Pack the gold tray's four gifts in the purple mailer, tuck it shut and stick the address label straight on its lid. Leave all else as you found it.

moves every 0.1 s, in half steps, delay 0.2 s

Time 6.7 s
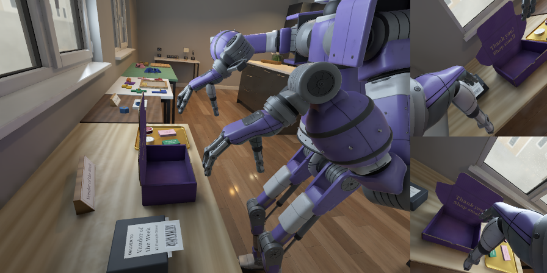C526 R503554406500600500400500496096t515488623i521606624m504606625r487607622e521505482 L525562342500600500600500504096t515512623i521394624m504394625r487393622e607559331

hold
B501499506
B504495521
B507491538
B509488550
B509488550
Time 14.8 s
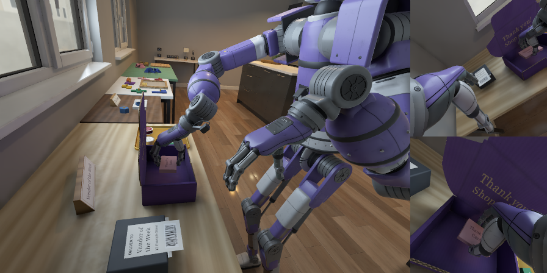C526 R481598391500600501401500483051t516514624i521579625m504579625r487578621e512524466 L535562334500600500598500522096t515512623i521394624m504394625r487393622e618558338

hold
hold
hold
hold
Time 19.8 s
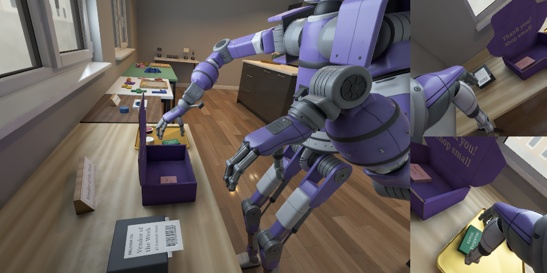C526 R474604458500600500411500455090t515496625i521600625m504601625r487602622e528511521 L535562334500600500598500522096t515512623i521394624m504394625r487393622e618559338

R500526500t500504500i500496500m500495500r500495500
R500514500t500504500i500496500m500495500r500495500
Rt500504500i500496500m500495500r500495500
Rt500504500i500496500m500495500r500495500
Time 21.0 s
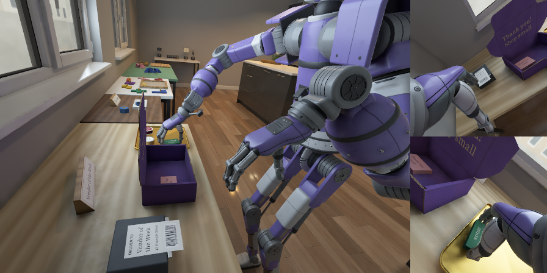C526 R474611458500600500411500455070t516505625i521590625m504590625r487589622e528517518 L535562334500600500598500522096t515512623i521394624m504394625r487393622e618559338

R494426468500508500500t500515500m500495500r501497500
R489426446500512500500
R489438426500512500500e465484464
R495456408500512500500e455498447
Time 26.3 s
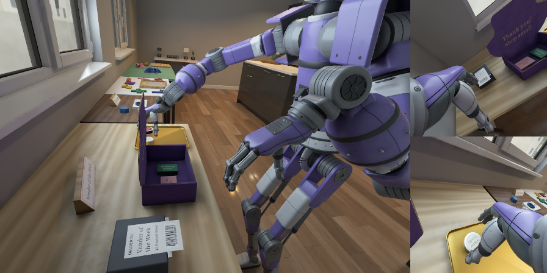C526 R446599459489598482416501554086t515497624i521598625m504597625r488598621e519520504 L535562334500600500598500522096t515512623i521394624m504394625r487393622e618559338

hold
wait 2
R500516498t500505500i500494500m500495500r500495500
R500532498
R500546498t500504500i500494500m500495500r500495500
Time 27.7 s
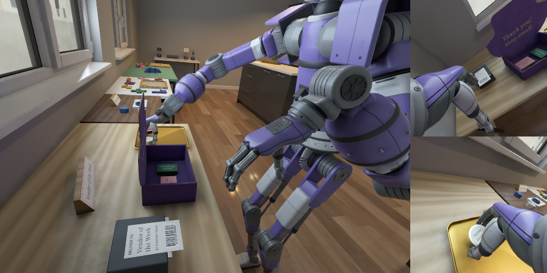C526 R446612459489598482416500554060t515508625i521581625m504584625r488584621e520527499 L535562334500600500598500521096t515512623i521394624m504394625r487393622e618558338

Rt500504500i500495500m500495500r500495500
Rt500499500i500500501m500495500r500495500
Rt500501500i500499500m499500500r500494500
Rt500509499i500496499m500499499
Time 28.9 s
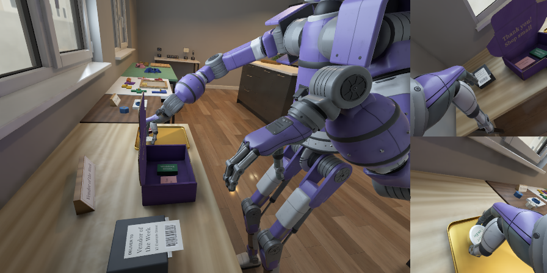C526 R446611459489598482416500554048t515513624i521575625m504577625r488571622e520527499 L535562334500600500598500521096t515512623i521394624m504394625r487393622e618559338

R536434479500484500500
R556436467500478500500
R571446457500474500500r500497499e511470538
R579456449500474498500
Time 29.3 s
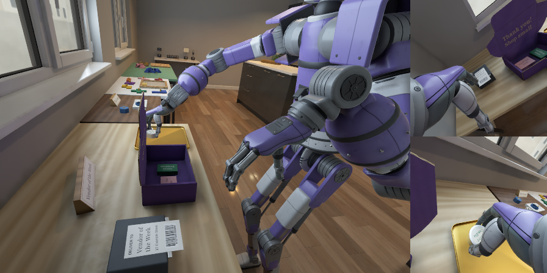C526 R452599455490598481412500547048t515513624i521575625m504577625r488571622e520521506 L535562334500600500598500521096t515512623i521394624m504394625r487393622e618559338

R577464443500474498500
R565478427500472498500
R547490411500472498500e482506468
R533496400500472500500e471510448
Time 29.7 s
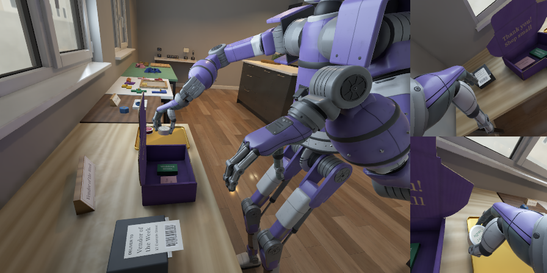C526 R468590444494598480404500528048t515513624i521575625m504577625r487570621e523516512 L535562334500600500598500521096t515512623i521394624m504394625r487393622e618559338

R522498394500472500500e471512438
R520504392500472500500e473516432
R520506394500474500500e475516428
R522516396500474498500e479518426
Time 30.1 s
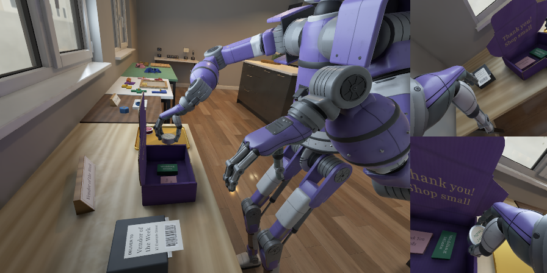C526 R475589422498598479400500507048t515513624i521575625m504577625r487570621e518519502 L535562334500600500598500522096t515512623i521394624m504394625r487393622e618559338

R520520396498474500500e485518422
R519526398498476500500e491520422
R519526404500478500500e495520422
R515522426500484500500e499516436
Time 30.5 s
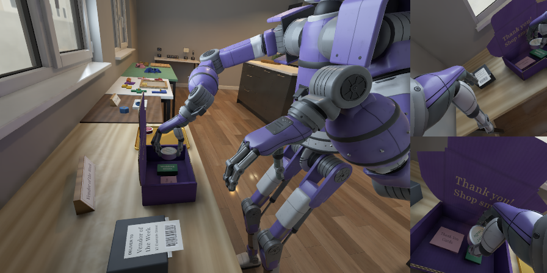C526 R480594396503598479401500486048t515513624i521575625m504577625r487570621e513523481 L535562334500600500598500522096t515512623i521394624m504394625r487393622e618558338

R509512450e501510456
R504506476
hold
hold
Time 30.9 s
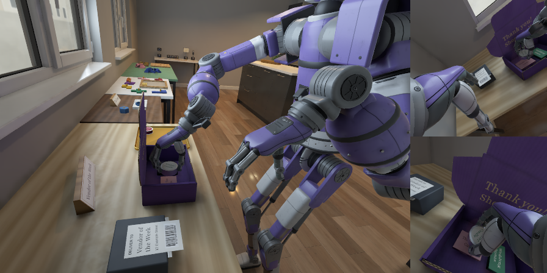C526 R483597384505598480402500479048t515513624i521575625m504577625r487570621e513526471 L535562334500600500598500522096t515512623i521394624m504394625r487393622e618559338

R500500500500498500500
hold
hold
R500514500
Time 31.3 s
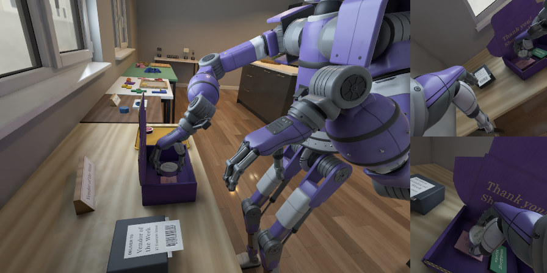C526 R483597384505598480402500478048t515513624i521575625m504577625r487570621e513526471 L535562334500600500598500521096t515512623i521394624m504394625r487393622e618559338

R500530502
R502542500
R500546500
R500536500
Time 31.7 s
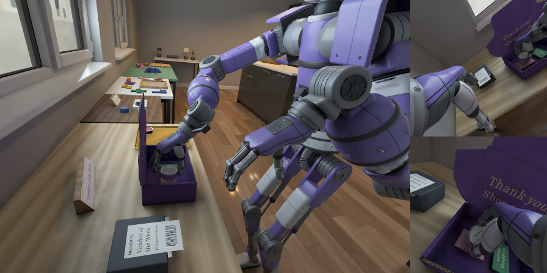C526 R483602384505598480402500478048t515513624i521575625m504577625r487570621e513528470 L535562334500600500598500522096t515512623i521394624m504394625r487393622e618559338

R500520502
R500508500
hold
hold
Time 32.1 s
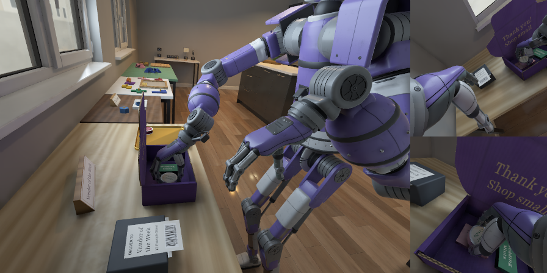C526 R483608384505598480402500478048t515513624i521575625m504577625r487570621e516532469 L535562334500600500598500522096t515512623i521394624m504394625r487393622e618559338

hold
R500498500t500511499i500494499m500496499r500499500
R500496500t499500500i500499500m500499500r500499500
R500492500t500499500i500501500m500501500r500501500e494490500
R500486502t500499500i500502500m500502500r500502500
R500470508t500499500i500503500m500503500r500503500
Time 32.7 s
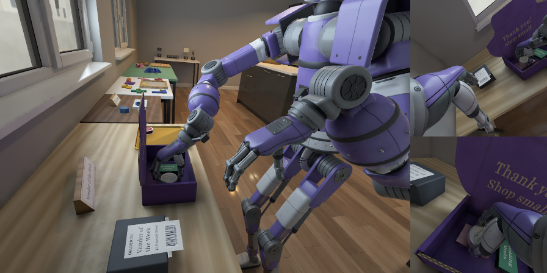C526 R483608384505598480402500478051t515511624i521575625m504577625r487570621e515531469 L535562334500600500598500522096t515512623i521394624m504394625r487393622e618559338

R498452518t500498500i500503500m500503500r500503500
R497438536500502500500t500494500i500510500m500508500r500513500
R495434556500506500500t500489500i500515500m500512500r500520500e485458562
R489452576502512500500t500487500i500516500m500515500r500519500
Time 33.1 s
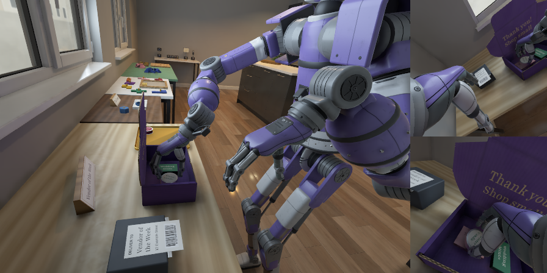C526 R482602386505598480402500478055t515510624i521578625m504580625r487573621e514528472 L535562334500600500598500521096t515512623i521394624m504394625r487393622e618559338

R483470590504518498500t500492500r500513500
R479488596506524496500e509482564
R476494604508530498500e513482562
R476500604506530498500e517484560
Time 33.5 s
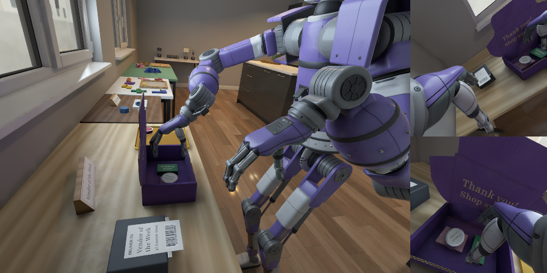C526 R480591404503598481401501489086t515496625i521596626m504597625r487596622e513520490 L535562334500600500598500521096t515512623i521394624m504394625r487393622e618559338

R477500602506530498500e519486556
R478500606508530498500e519486556
R475500602506530498500e519486550
R467502598506530498500e519486542
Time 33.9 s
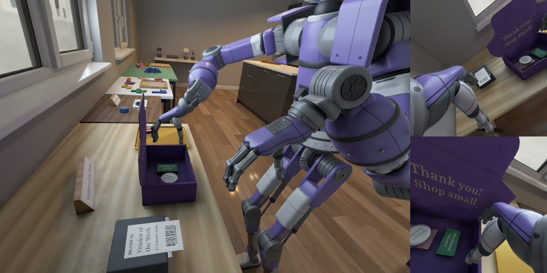C526 R475590424501599485400502509086t515496625i521597626m504598625r487598622e516518500 L535562334500600500598500521096t515512623i521394624m504394625r487393622e618558338

R459506595506530498500e514488530
R449514591508530498500e508492518
R441516585508530498500e502498506
R435516581506528498500e498500496
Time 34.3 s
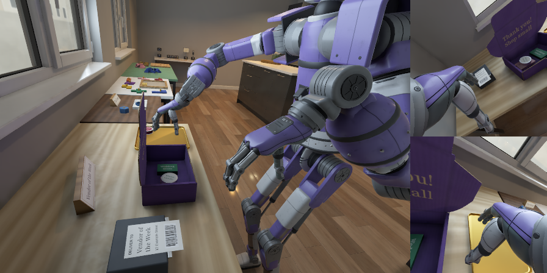C526 R467591449499599489406503534086t515496625i521597626m504598625r487598622e520515510 L535562334500600500598500521096t515512623i521394624m504394625r487393622e618559338

R435518581506528498500e496502490
R435518581506530498500e492504484
R437520583506530498500e488508476
R437516581508528500500
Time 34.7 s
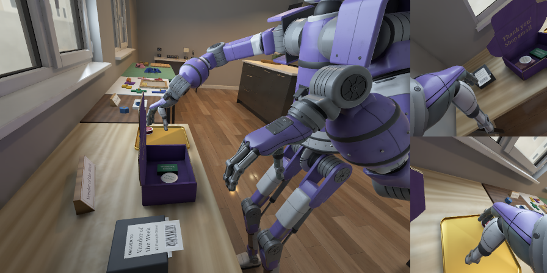C526 R453595467500600494416503554086t515496625i521597626m504598625r487598622e519515508 L535562334500600500598500522096t515512623i521394624m504394625r487393622e618559338

R439514577508528500500
R453514559506522500500
R469508538504514500500
R484504520
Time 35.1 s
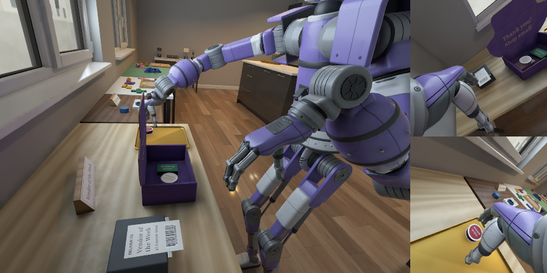C526 R440599484501600499429501571086t515496625i521597626m504598625r487598622e516518500 L535562334500600500598500522096t515512623i521394624m504394625r487393622e618559338

R496502506500502502500
hold
hold
hold
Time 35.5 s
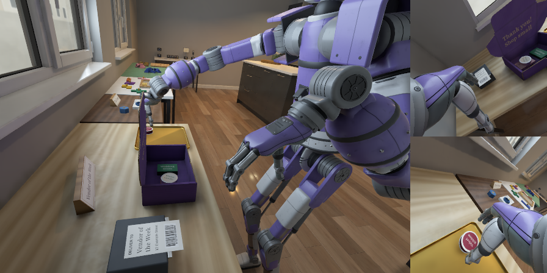C526 R437600488500600500433501574086t515496625i521597626m504598625r487598622e516518499 L535562334500600500598500521096t515512623i521394624m504394625r487393622e618559338

hold
hold
R498514500t500504500i500496500m500495500r500496500
R498532498
R500546498t500504500i500496500m500495500r500496500
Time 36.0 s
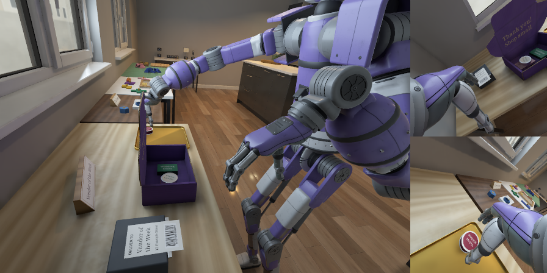C526 R437600488500600500433500574086t515496625i521597626m504597625r487598622e516518499 L535562334500600500598500522096t515512623i521394624m504394625r487393622e618559338

R500548498t500504500i500496500m500495500r500496500
R500536500i500496500m500495500r500496500
R498522500t500503500i500496500m500495500r500496500
Rt500503500i500496500m500495500r500496500
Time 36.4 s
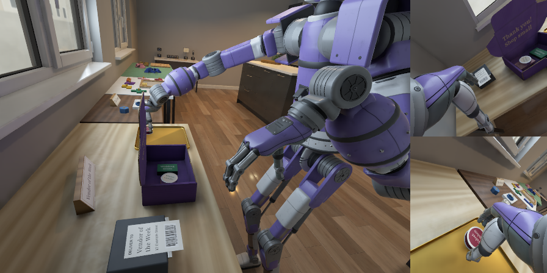C526 R437609488500600500432501574073t515502625i521590626m504590625r487592622e516523493 L535562334500600500598500522096t515512623i521394624m504394625r487393622e618559338

Rt500503500i500496500m500495500r500495500
Rt500503500i500496500m500495500r500495500
R500500500t500503500i500496500m500495500r500495500
Rt500504500i500496500m500495500r500495500
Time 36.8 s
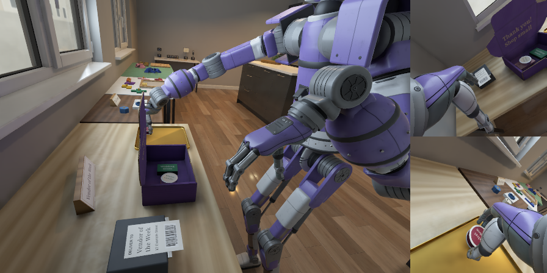C526 R436611488500600500432500574063t515506625i521585626m504583625r487585622e516525491 L535562334500600500598500521096t515512623i521394624m504394625r487393622e618559338

Rt500504500i500495500m500495500r500495500
Rt500504500i500495500m500495500r500495500
Rt500504500i500495500m500495500r500495500
Rt500499500i500495500m500500499r500495500
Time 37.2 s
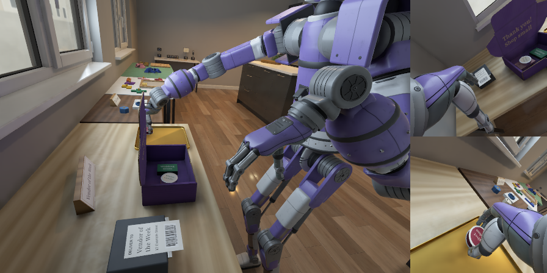C526 R436611488500600500433500574054t515510625i521579626m504577626r487579622e516525491 L535562334500600500598500522096t515512623i521394624m504394625r487393622e618559338

Ri500494500r500495500
Ri500494500r500495500
Rt500505499i500499499m500498500
Rt501512499i500497499m500497500
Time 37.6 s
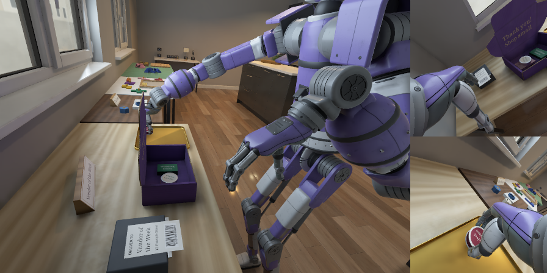C526 R436611488500600500433500574053t515508625i521574626m504577625r487573622e516525491 L535562334500600500598500522096t515512623i521394624m504394625r487393622e618559338

R500498500t501517499i499494499m500496500
R502486498i499492499m500496499
R504472496500498500500t500515499i499489498m500493499r500497500
R514456482500490500500m501492499e501466544
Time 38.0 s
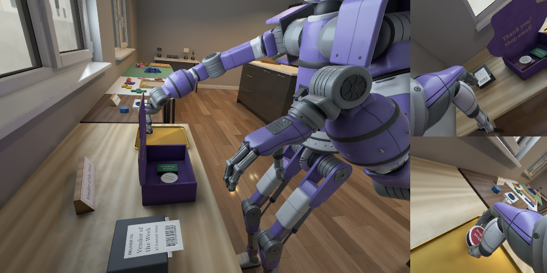C526 R437611488500600500432500574049t516512624i521575626m504577625r487571622e516525491 L535562334500600500598500522096t515512623i521394624m504394625r487393622e618559338

R527444464500482500500i500489498e505456558
R545442445500472500500t500516498r500497499
R557454429500466498500
R563466421500464498500
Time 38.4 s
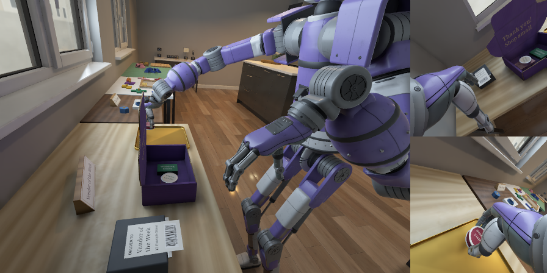C526 R441600482499600500426500567049t515511625i521574625m504576626r487569622e516519500 L535562334500600500598500521096t515512623i521394624m504394625r487393622e618558338

R567474413500462498500
R567478415500464498500e502488512
R569480413500464498500e498488504
R565480413500464500500e496494498
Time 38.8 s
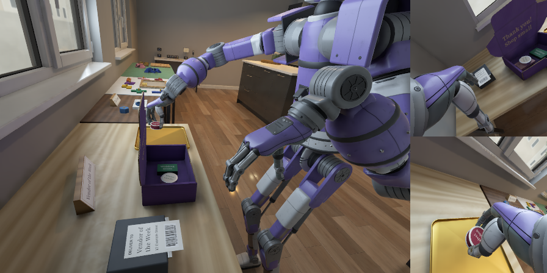C526 R455593464500600500410500544049t515511624i521573625m504575626r487568622e520515508 L535562334500600500598500522096t515512623i521394624m504394625r487393622e618559338

R563482411500462500500e494500488
R553490405500464498500e486504474
R541498399498464498500e479508460
R530504394498462498500e477512446
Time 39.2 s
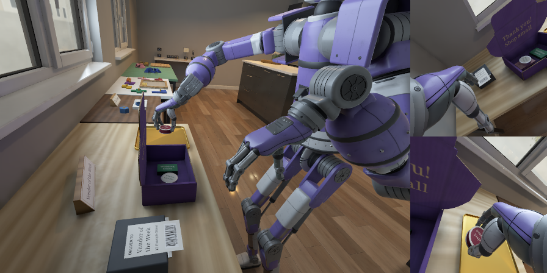C526 R468589446499600501402499518049t515511624i521573625m504575626r487568622e519513508 L535562334500600500598500522096t515512623i521394624m504394625r487393622e618559338

R520504394500464500500e477512440
R518508392500466500500e477514430
R519510398500470500500i499491498m500494498r501499500e481514432
R515504420498480500500e487508444
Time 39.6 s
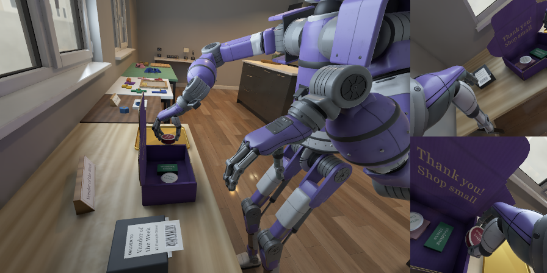C526 R475590422500600500400500491049t516511624i521573625m504575626r487568622e514515497 L535562334500600500598500522096t515512623i521394624m504394625r487393622e618558338

R511504448498490500500
R504502476
hold
R500500500
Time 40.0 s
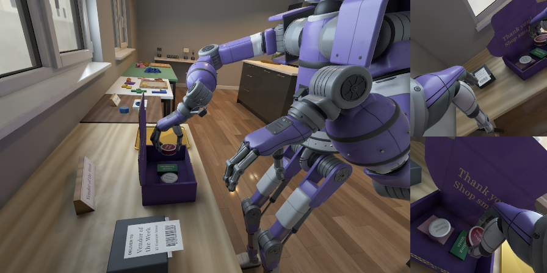C526 R478591407500600500402500478049t515511624i521573625m504575625r488568622e511518485 L535562334500600500598500522096t515512623i521394624m504394625r487393622e618558338

hold
R500502500
R500512500
R500526500
R500544500
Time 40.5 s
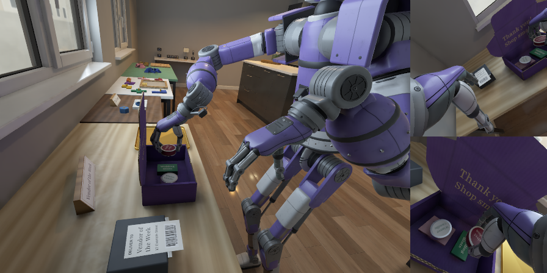C526 R477592407500600500402500478049t515511624i521573625m504575625r488568622e511518484 L535562334500600500598500522096t515512623i521394624m504394625r487393622e618558338

R500556500
R500552500e506522486
R500542500
R500526500
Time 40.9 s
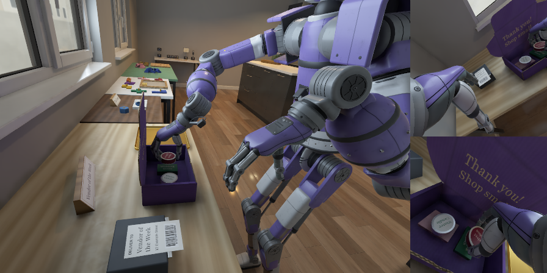C526 R477601407500600500402500478049t515511624i521573625m504575625r488568622e513523482 L535562334500600500598500522096t515512623i521394624m504394625r487393622e618558338

R500514500
hold
hold
hold
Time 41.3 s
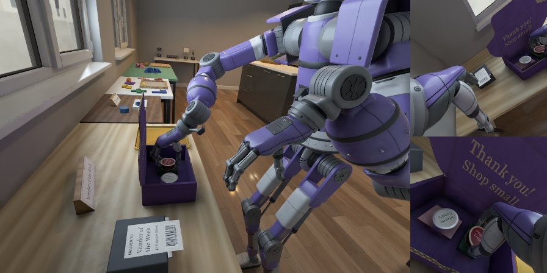C526 R477607407500600500402500478049t515511624i521573625m504575625r488568622e513526480 L535562334500600500598500521096t515512623i521394624m504394625r487393622e618559338

Rt500508499i500496499m500497499r500499500 L484504506504500502500t500495501i500505501m500506500r500506500
R500498502t499500500i500499500m500499500r500499500 L464508515510500506500t500489501i500511501m500511500r500511500
R500492500t500499500i500501500m500501500r500501500 L440512525516498510500t500489501i500513501m500512500r500512500
R500484500t500499500i500502500m500502500r500502500 L420516533522498512500t500488500i500512500m500512500r500512500
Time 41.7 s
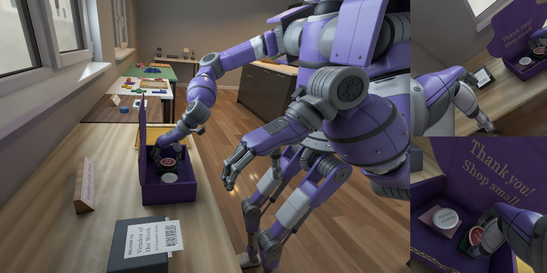C526 R478606407500600500402500478050t515509624i521573625m504575625r488568622e513526480 L531563336498600504598501522091t515506624i521401626m504400625r488400622e615560339

R502468500t500499500i500503500m500503500r500503500 L409518539526498514500t500488500i500511500m500512500r500512500
R502450500t500498500i500503500m500503500r500504500 L407520539526496514500t500488500i500511500m500512500r500512500
R506438494t500494500i500511500m500510500r500513500 L404520531524496514500t500488500i500511500m500512500r500512500
R510440484498500498500t500490500i500516500m500514500r500517501e488470500 L402522519524498516500t500489500i500511500m500512500r500512500
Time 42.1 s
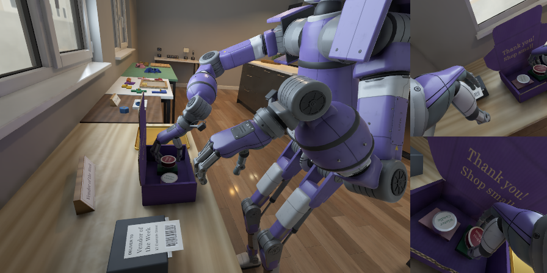C526 R478601407500600500402500478054t515508624i521576625m504578625r488571622e513524481 L515566343491598519597505523064t515493624i521415626m504414625r488414622e606562343

R512460470496500498500t500486500i500519500m500517500r500519500e490482486 L404526499526498516500t500490500i500511500m500511500r500511500
R515480456494500498500t500485498i500518499m500517500r500519499e494498474 L400528483526496516500t500492500i500506500m500505500r500505500
R515498454494500498500t500491498i500513499m500514500r500516499e498508470 L402530473526496516500t500497500i500503500m500503500r500503500
R511500460494500498500 L410526473524496516500t500501500i500501500
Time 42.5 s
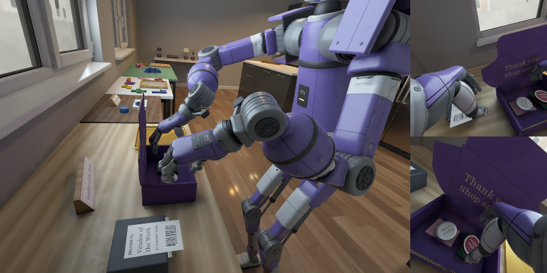C526 R480591402500600497402500478087t515494625i521596626m504595625r488591622e511519482 L493571347481591537596510527036t515479625i521429626m504429625r488428622e593564349

R508500472r500506500 L428520479518496512500t500496499i500504499m500503499
R504500488498500500500 L454514485510498508500t500498500i500501500m500501500
R502500496498500500500r500502500 L476506490506498504500t500496500i500502500m500501500
L492502496502498502500t500501500i500498500m500499500
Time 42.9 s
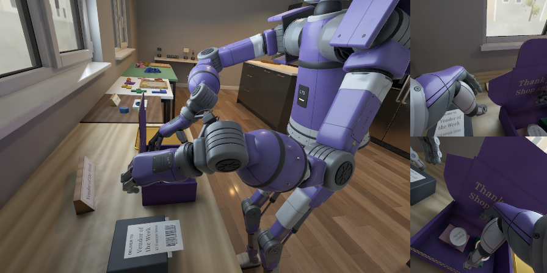C526 R482591394502600494402500478096t515488623i521604625m504606625r488606622e510521476 L475576342472581551594514530029t515475624i521432625m504431625r488430622e578561349

Lt500501500i500499500
L502502500
hold
hold
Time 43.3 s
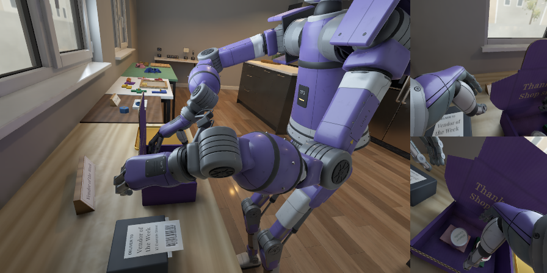C526 R482591394502600493402500478096t515488623i521604625m504606625r487607622e510521476 L474576342471581551594514531030t515476624i521431625m504430625r488430622e578560349

hold
R496518500 L498504506
R492538500 L496510514e504502502
R490564500 L494520526e510502500
R492584498 L494526532e508506508
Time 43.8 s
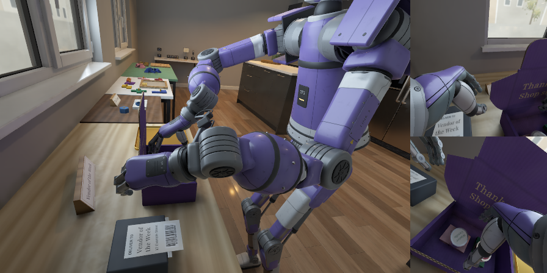C526 R482592394502600493402500478096t515488623i521604625m504606625r488607622e511522475 L474577342471581551594514531030t515476624i521431625m504430625r488430622e578560350

R496584498 L494528534e504508516
R500570500 L495528536e506506510
R500548500 L502520528e514504500
R500530500 L514514520e522506496
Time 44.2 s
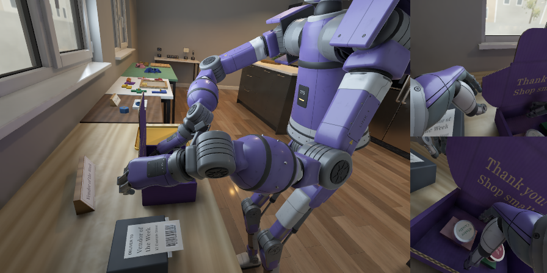C526 R480608394502600493402501478096t515488623i521604625m504606625r488607622e514529471 L472582349471581551594514531030t515476624i521431625m504430625r488430622e579562351

R502522502 L528506516
R502522502m501502501 L536504517
Rm502502501 L536502523
L530500532
